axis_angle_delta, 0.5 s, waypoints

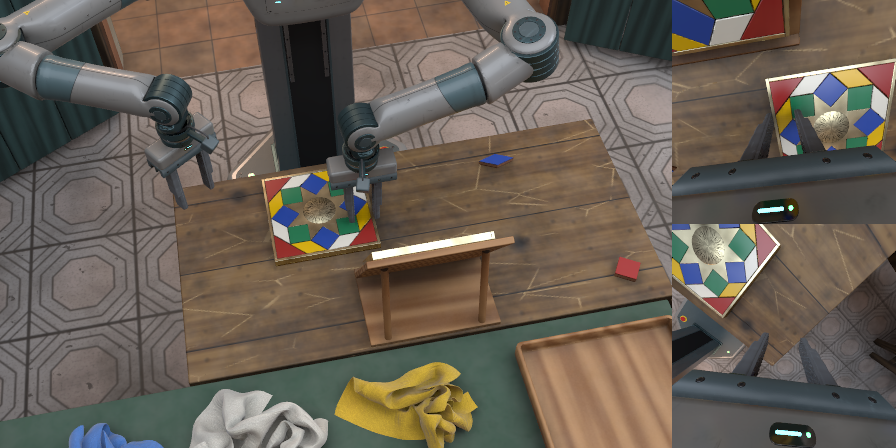R 488 -300 121, 0 0 -100, 57 -82 0, 57. L 545 26 30, 0 0 -100, -1 -100 0, 40. Base. Camera 1609 -151 1471, -59 7 -81, 18 98 -5

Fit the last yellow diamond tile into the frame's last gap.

right position: 0.0 0.0 0.0; rotation: 0.00 -0.31 -0.95 0.1
left position: -1.2 3.2 1.8; gripper: 5.7
base: 0.0 0.0 0.0
